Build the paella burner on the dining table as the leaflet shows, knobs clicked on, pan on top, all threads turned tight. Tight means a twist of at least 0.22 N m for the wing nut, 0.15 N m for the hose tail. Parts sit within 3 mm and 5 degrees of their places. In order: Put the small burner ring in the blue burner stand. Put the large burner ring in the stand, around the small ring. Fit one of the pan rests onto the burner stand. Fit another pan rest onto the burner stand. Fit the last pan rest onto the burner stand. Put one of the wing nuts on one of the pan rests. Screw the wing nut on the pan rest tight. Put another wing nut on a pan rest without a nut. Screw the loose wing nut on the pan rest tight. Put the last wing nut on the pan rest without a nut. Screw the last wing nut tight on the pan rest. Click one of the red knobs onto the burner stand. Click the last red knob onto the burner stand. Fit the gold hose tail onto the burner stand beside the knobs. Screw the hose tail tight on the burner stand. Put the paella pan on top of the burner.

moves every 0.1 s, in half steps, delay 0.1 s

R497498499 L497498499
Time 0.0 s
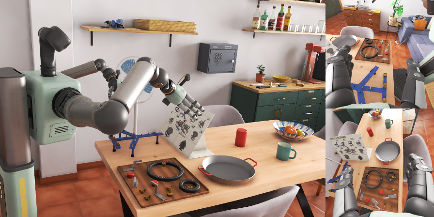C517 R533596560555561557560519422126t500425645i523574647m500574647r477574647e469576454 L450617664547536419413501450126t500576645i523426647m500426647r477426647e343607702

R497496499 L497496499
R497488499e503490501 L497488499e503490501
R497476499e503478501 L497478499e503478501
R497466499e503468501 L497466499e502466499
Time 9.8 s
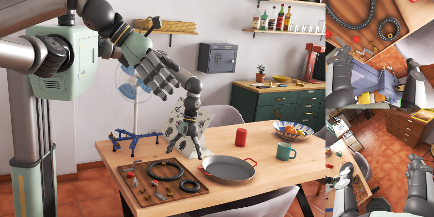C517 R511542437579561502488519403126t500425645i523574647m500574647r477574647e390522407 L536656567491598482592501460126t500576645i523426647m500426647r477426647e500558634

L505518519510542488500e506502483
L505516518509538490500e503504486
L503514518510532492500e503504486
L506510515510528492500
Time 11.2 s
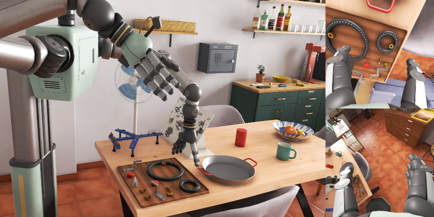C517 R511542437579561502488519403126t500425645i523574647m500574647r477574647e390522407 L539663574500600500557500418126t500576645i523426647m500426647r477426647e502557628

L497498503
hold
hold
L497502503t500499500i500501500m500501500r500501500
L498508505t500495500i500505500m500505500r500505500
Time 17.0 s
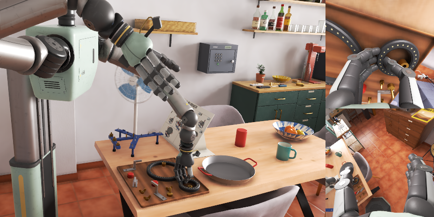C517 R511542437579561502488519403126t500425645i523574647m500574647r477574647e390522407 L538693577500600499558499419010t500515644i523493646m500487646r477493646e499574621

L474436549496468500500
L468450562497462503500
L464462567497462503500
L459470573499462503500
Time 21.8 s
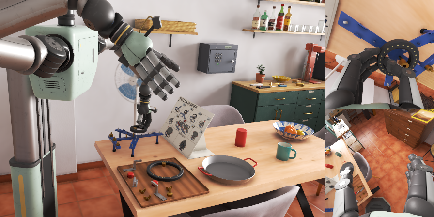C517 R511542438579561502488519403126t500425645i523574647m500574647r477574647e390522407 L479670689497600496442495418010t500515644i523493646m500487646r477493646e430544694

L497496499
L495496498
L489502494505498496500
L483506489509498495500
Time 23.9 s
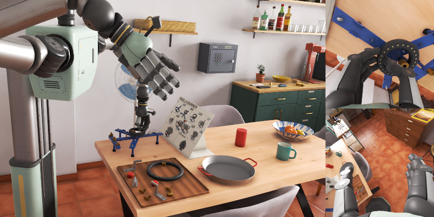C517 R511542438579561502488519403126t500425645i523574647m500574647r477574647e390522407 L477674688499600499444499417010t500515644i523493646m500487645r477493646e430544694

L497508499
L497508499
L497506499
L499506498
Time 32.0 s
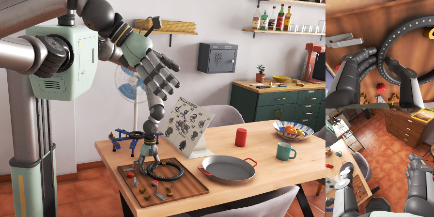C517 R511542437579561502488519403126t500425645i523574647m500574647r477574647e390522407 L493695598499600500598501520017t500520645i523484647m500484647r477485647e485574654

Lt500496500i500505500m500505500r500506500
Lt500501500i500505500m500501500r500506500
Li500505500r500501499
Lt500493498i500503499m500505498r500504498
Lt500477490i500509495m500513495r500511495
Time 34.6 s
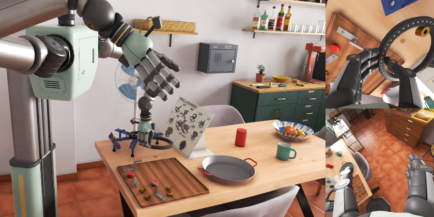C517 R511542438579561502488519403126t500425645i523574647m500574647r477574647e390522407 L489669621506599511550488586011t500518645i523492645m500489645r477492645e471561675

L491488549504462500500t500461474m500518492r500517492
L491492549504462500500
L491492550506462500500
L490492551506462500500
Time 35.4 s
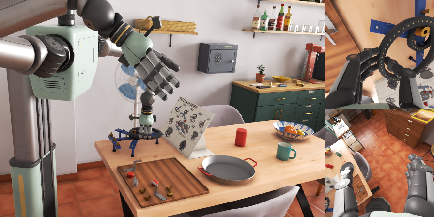C517 R511542438579561502488519403126t500425645i523574647m500574647r477574647e390522407 L485667643496599517495483598011t500518645i523492645m500489645r477492645e459556684

L489500549509464501500
L491502549509462501500
L491506549509462501500
L491514544509462501500
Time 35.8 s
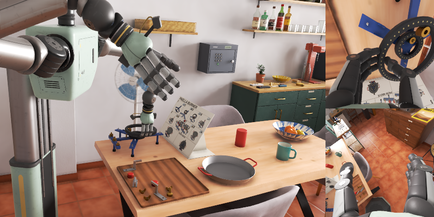C517 R511542438579561502488519403126t500425645i523574647m500574647r477574647e390522407 L484668654491598519467479592011t500518645i523492645m500489645r477492645e454554686

L493518537511466500500t500461473m500518493r500517493
L495510521508480499500
L496500506504494500500
Le507494497
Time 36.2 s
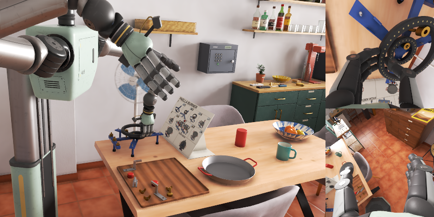C517 R511542438579561502488519403126t500425645i523574647m500574647r477574647e390522407 L483672660487597521450475583011t500518645i523492645m500489646r477492646e453555687

hold
hold
hold
hold
L499496498501500504500
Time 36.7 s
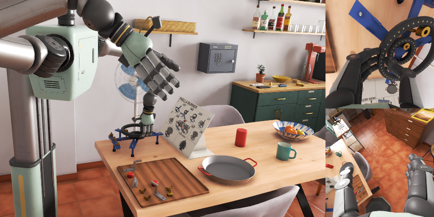C517 R511542438579561502488519403126t500425645i523574647m500574647r477574647e390522407 L483671660487597521450475583011t500518645i523492645m500489646r477492646e453555687

hold
hold
L497496499
hold
hold
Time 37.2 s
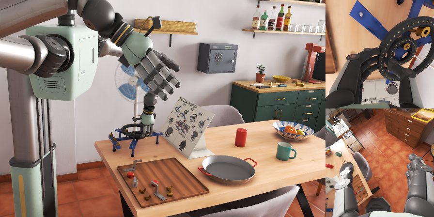C517 R511542438579561502488519403126t500425645i523574647m500574647r477574647e390522407 L483671660486597521450475583011t500518645i523492645m500489646r477492646e454555686

L499498498502500499500t500461472i500515493m500517494
L501500497501498497500
L502504499501498497500
L500506500
L497506499
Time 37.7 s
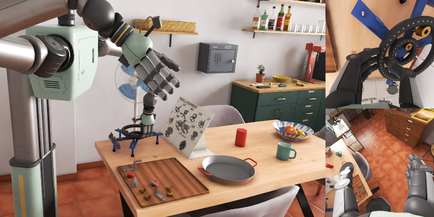C517 R511542438579561502488519403126t500425645i523574647m500574647r477574647e390522407 L483672660488597520449477583011t500518645i523491645m500489646r477491646e453555687

L497506499
L497506499
L497506499
L498506501
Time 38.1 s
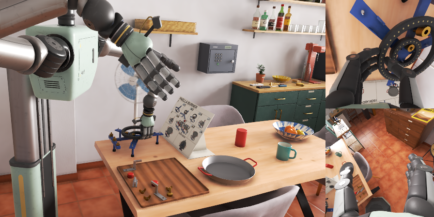C517 R511542438579561502488519403126t500425645i523574647m500574647r477574647e390522407 L483675660488597520449477583011t500518645i523492645m500489646r477491646e454556686

L498506501
L497506499
L497506499
L498506501
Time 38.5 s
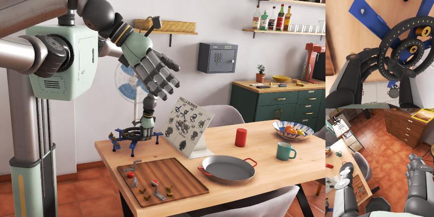C517 R511542438579561502488519403126t500425645i523574647m500574647r477574647e390522407 L483677660488597520449477583011t500518645i523492645m500489646r477491646e454557686

L498506501
L499506498
L499506498
L497496499
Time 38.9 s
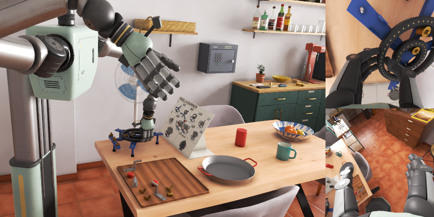C517 R511542438579561502488519403126t500425645i523574647m500574647r477574647e390522407 L483679660488597520449477583011t500517645i523492645m500489646r477491646e455558685

hold
L498496501
hold
hold
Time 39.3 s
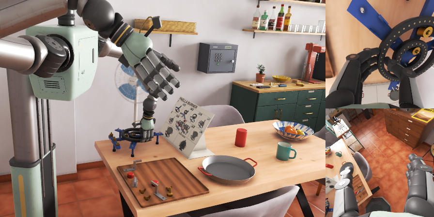C517 R511542438579561502488519403126t500425645i523574647m500574647r477574647e390522407 L483679660488597520449477583011t500517645i523491645m500488646r477491646e455558685

hold
L497494499t500465477i500513494m500515494r500515493
L498496501500500500500t500484493i500506498m500507498r500506498
Lt500501500i500501500m500500501r500500501
Li500499500m500499500r500499500
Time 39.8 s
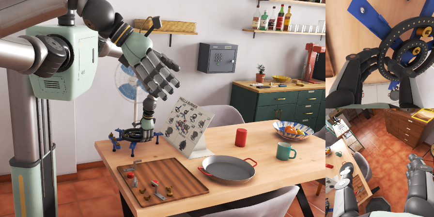C517 R511542438579561502488519403126t500425645i523574647m500574647r477574647e390522407 L483679660489598519449478583013t500519645i523491646m500488647r477491646e454558686

L497498499
L497496499i500500499m500501499r500501499
L498478501t500499500i500499500m500499500r500499500
L498462501t500503499i500496500m500496500r500496500
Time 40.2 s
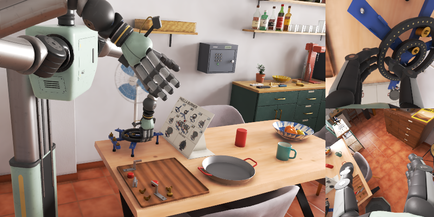C517 R511542438579561502488519403126t500425645i523574647m500574647r477574647e390522407 L483678660488597519449477583016t500520646i523490645m500487647r477489647e455558685

L498470501t500507499i500489501m500490500r500488500
L497488499t500510500i500486501m500488500r500485500
Lt500512500i500485501m500487500r500485500
Lt500511500i500487500m500489500r500488500
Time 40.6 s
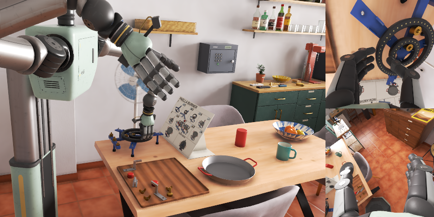C517 R511542438579561502488519403126t500425645i523574647m500574647r477574647e390522407 L483673660488597520449477583035t500528645i523476646m500475647r477476647e453556687

Lt500507500
Lt500502500
Lt500502501i500494501m500496501r500495501
Lt500512503i500481502m500487503r500483502
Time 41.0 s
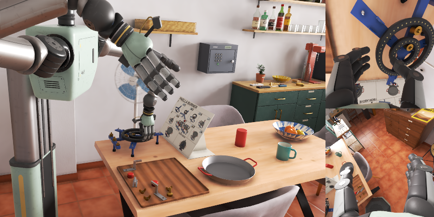C517 R511542438579561502488519403126t500425645i523574647m500574647r477574647e390522407 L483673660488597520449477583048t500534645i523468646m500468647r477468647e453556687

Lt500523504i500460500m500473503r500457498
Lt500533501i500446490m500465500r500442487
Lt500529498i500451483m500471497r500449481
Li500468483m500483496r500474487
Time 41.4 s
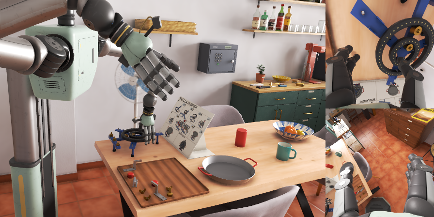C517 R511542438579561502488519403126t500425645i523574647m500574647r477574647e390522407 L483673660488597520449477583104t500559649i523421644m500437650r477419643e453556687

Lt500512496i500484488r500490493
Lr500494495
hold
L495496487499508498500t500499499m500503500r500496497
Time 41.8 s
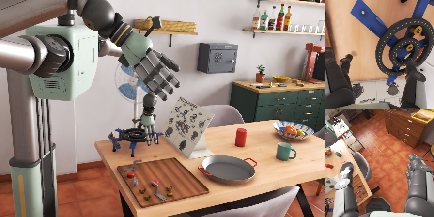C517 R511542438579561502488519403126t500425645i523574647m500574647r477574647e390522407 L483673660488597520449477583126t500573645i523398630m500426647r477400631e453556687

L492490462496520495500t500494500m500507500
L488488445495530493500t500491500m500510500
L487492439497534493500t500489500m500510500
L487496437499536492500t500491500m500510500
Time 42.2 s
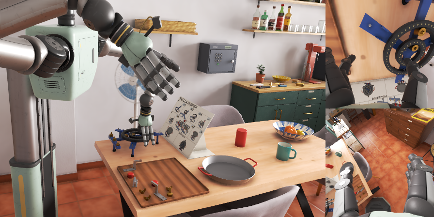C517 R511542438579561502488519403126t500425645i523574647m500574647r477574647e390522407 L481672649496598519465481592110t500565645i523397629m500437647r477397629e453556686

L485498433499536492500t500492500m500510500
L488498434499534492500t500494500m500511500
L488500434499536492500t500494500m500511500
L487502437501536491500t500494500m500511500e534520476
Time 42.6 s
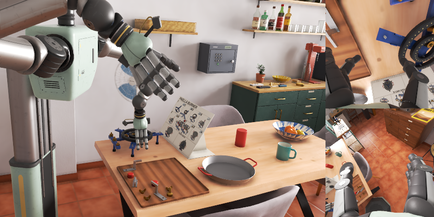C517 R511542438579561502488519403126t500425645i523574647m500574647r477574647e390522407 L479671635507598517490483598089t500557646i523397629m500450647r477397629e458560683

L486502435503534490500t500493499m500511500
L488504434503534490500t500492499m500512500
L486506435503534492500t500491500m500512500
L487508437505534492500t500491500m500512500
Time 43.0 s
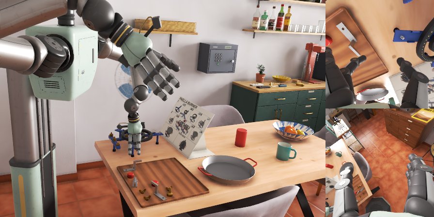C517 R511542437579561502488519403126t500425645i523574647m500574647r477574647e390522407 L477672622517597516512481598071t500550645i523397629m500462647r477397629e464565678

L487510437505534492500t500491500m500512500
L485516439507534491500t500491500m500512500
L488526445507534491500t500491500m500506500e541546433
L491524459511548496500t500490500m500505500e532528445
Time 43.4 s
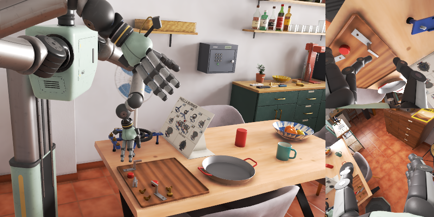C517 R511542437579561502488519403126t500425645i523574647m500574647r477574647e390522407 L474676608527595515536476590047t500541645i523397629m500476647r477397629e474575666

L496510484521570505500t500489500m500504500e528500466
L497502499528584511500t500488500e531482473
L499500503531590514500t500488500
L498498501531592514500t500490498i500502502m500515495r500502502
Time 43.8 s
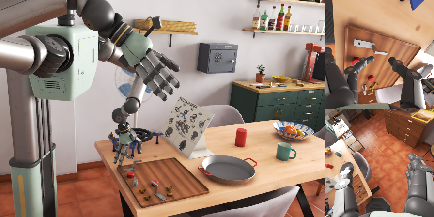C517 R511542437579561502488519403126t500425645i523574647m500574647r477574647e390522407 L474678605531594514578466553031t500529645i523397629m500480647r477397629e481577657

L498498501531590514500t500499500i500500501m500500499r500499500
L498500501531590514500t500498500m500497501e518488485
L498500501531592514500m500493502e506494493
L499498503531592514500t500498500e502496499
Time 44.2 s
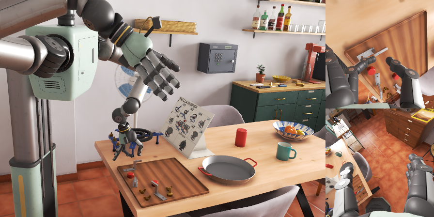C517 R511542437579561502488519403126t500425645i523574647m500574647r477574647e390522407 L474678604531594514594471484023t500524645i523398630m500482646r477398629e487574652

L499498503531592514500i500499499e499500503
L497500503531590514500e500500500
L496500501531590514500e501500497
L498498501523570510500e500498500
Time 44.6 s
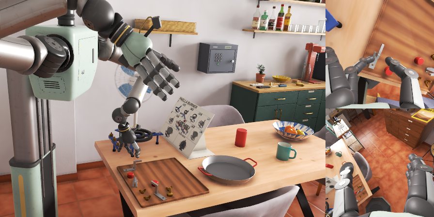C517 R511542437579561502488519403126t500425645i523574647m500574647r477574647e390522407 L474678605531594514555495417024t500522645i523399630m500480647r477398630e487573651

L498500501510532505500i500498498
hold
hold
hold
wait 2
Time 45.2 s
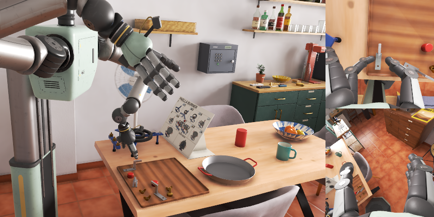C517 R511542437579561502488519403126t500425645i523574647m500574647r477574647e390522407 L474678604531594514543500410024t500522645i523399631m500480647r477398630e487573651

L499498503
hold
L497500503
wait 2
L499518503500502500500e484510515
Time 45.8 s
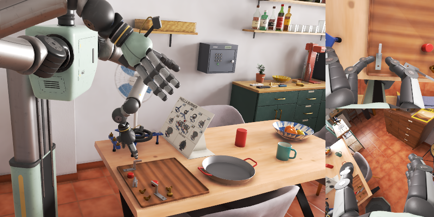C517 R511542437579561502488519403126t500425645i523574647m500574647r477574647e390522407 L474678605531594514543500410024t500522645i523399631m500480647r477398630e487573652

L500534504e473518525
L500536504e482512515
L501530502e494506502
L500524500e496504501
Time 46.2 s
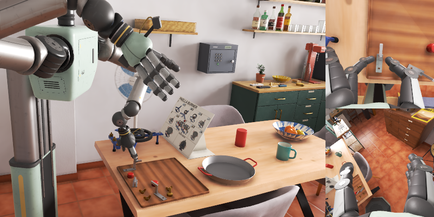C517 R511542437579561502488519403126t500425645i523574647m500574647r477574647e390522407 L474684605531594515542500409024t500522645i523399631m500480647r477398630e483576655

L498518501t500498500i500498498m500502500e493506505
L498510501t500495500m500505500e495504504
L498504501
Lt500495500i500498498m500505500
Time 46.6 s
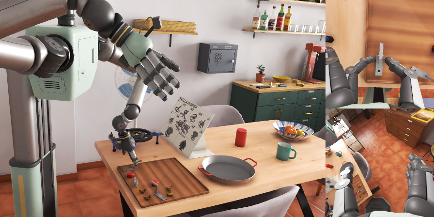C517 R511542437579561502488519403126t500425645i523574647m500574647r477574647e390523407 L474688605531594514542500409021t500521645i523399631m500482647r477398630e482577655

L498500501t500495500m500505500
L498500501t500495500m500505500
Lt500495500m500505500
Lt500495500m500505500
